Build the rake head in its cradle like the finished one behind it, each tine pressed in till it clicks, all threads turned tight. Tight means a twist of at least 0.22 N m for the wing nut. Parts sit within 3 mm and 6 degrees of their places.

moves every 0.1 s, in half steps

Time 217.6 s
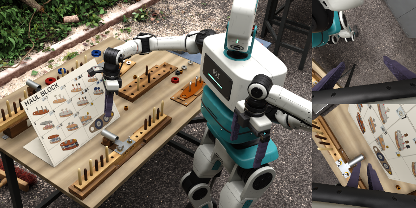C537 R463794617491598485476513596022e499750692 L586750516500600500540500408128e652702486

R539502624498500499500
R542500623
R543498624
R544496623
R547494622
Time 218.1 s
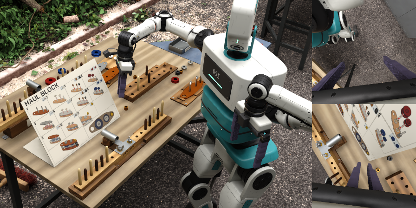C537 R475793651491598484476514596022e524734724 L586750516500600500540500408128e652702486

R547496622504500497500
R546496624506500497500e609396535
R545498625507502495500e604414518
R544500627507502495500e597426506
R544502627509500496500e588442498
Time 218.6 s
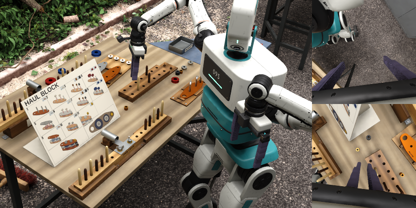C537 R489793685493599488477510597022e554706732 L586750516500600500540500408128e652702486

R542504626509500496500e574458495
R540508627510502494500e558470493
R536512625510502494500e545480493
R532516616510500494500e531490494
R526516599509500496500
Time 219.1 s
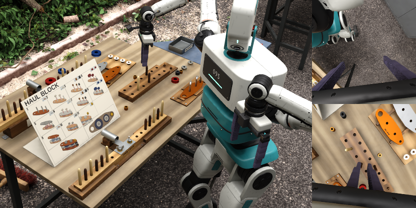C537 R500795719498600496478503597022e570699730 L586751516500600500540500408128e652702486

R518514576507500495500
R510510551506500497500
R505506523
hold
hold
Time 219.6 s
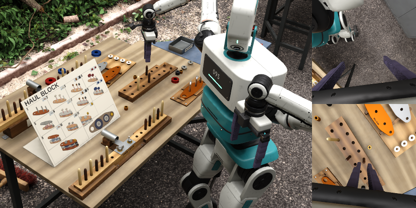C537 R503798731500600500478500598022e571699730 L586750516500600500540500408128e652702486

hold
hold
R498522499
R498546499
R500556500
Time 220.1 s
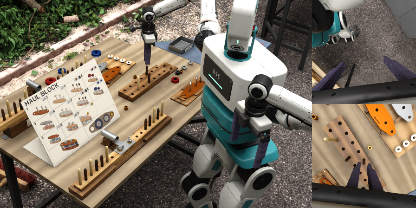C537 R503803731500600500478500598022e569700731 L586751516500600500540500408128e652702486

R500556500
R500550500
R500538500
R500520500
hold
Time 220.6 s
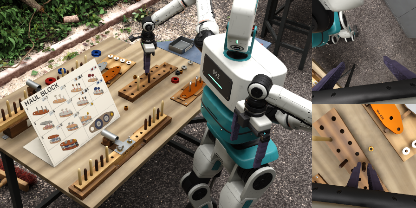C537 R503814731500600500478500598022e564703732 L586750516500600500540500408128e652702486

hold
R500500500500500500478
hold
hold
hold
R500494500
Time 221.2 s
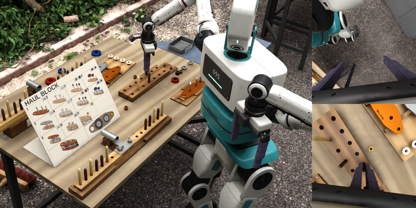C537 R503814731500600500478500598011e564703732 L586750516500600500540500408128e652702486

R500470500e516496500
R496448495498500499500
R478448479494500499500
R455460457489500499500
R437470429487500499500
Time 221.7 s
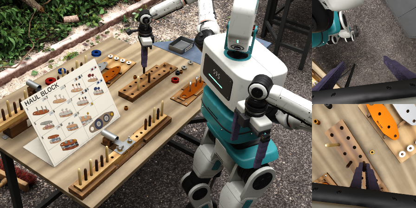C537 R497803726500600496478504597011e564703732 L586751516500600500540500408128e652702486

R429476406484502500500
R436480389484502500500
R445482381484500500500e446542502
R454484376484500500500e444548499
R460484373486500501500
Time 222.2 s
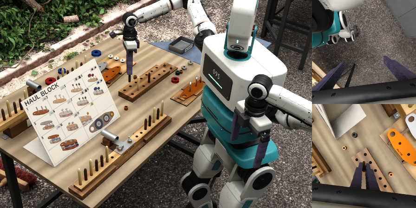C537 R480798696501598481479519596011e549713733 L586750516500600500540500408128e652702486

R468484371488498500500
R476486370491500500500
R483488370493500501500
R487488370495498502500
R491488372
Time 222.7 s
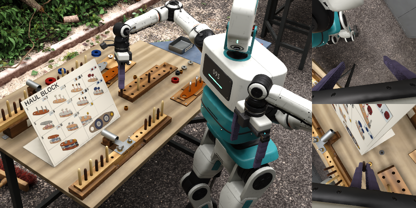C537 R474794659500597474478526594011e529729727 L586750516500600499540500408128e652702486

R495488372e416560440
R498490371502500501500
R500494372504498500500
R500498372507498499500
R500498372511498501500
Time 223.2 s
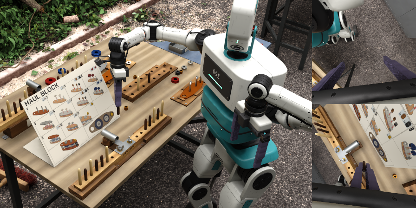C537 R472791624501597477477522595011e505744704 L586750516500600499540499408128e652701486

R502500373512498502500
R502506373512498502500
R499512374512498502500
R497520377515498502500
R495532390515498502500
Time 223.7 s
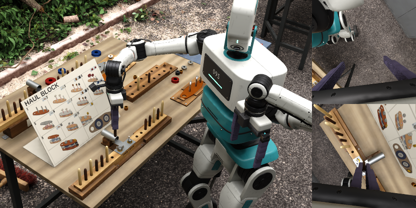C537 R472794589501600492475508596011e491746664 L586750516500600499540499408128e652701486

R492542407512498502500
R491546438508498502500
R493544467504498502500
R498530487502500501500
hold
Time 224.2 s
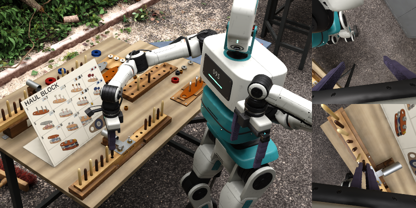C537 R470804574500600500474500597011e492747645 L586750516500600499540499408128e652701486

hold
hold
R498504499
R499510497
R501518498
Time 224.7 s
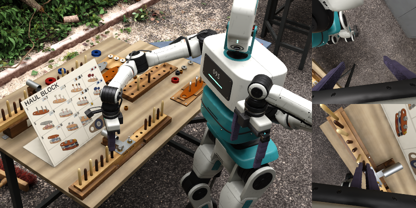C537 R470806574500600500474500597011e492748645 L586750516500600500540500408128e652702486

R500522500
R500526500
R500530500
R500530500
R500530500
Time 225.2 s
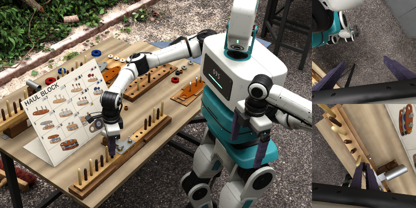C537 R470811574500600500474500597011e493750645 L586750517500600500540500408128e652701486

R500532500
hold
R500518500
R500510500
R500508500
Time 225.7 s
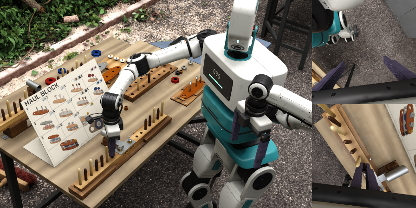C537 R470812574500600500474500597011e493751644 L586751517500600500540500408128e652702486

hold
hold
R500500500500500500500
hold
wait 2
R498500499500500500511
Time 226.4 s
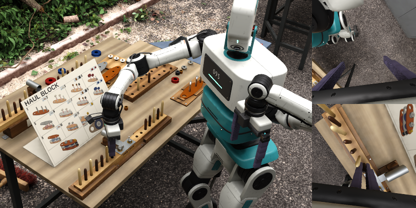C537 R470812574499600500474500597011e493751645 L586750516500600500540500408128e652702486

hold
hold
hold
R502490501
R502464501
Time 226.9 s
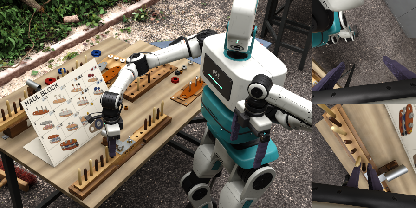C537 R470811574499600500474500597022e493750645 L586750516500600500540500408128e652702486

R501446503
R503450506501500498500
R506464522
R511482554
R517492585499500497500
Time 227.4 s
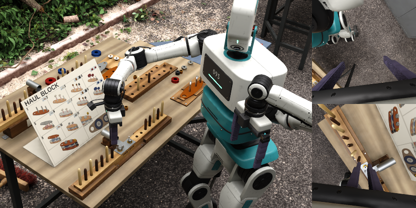C537 R472800582500600500474500597022e491746651 L586751516500600500540500408128e652702486

R524498609e496496614
R528498623499500497500e505486628
R533496626500500496500
R535496627
R535496627501500494500
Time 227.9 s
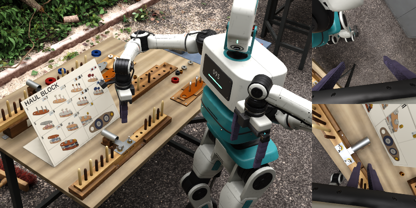C537 R480799616502600499474501597022e495745685 L586750516500600500540500408128e652702486

R535494627501500494500
R537494628503500495500
R537494628504500493500
R538492626503500490500
R538492626502500492500
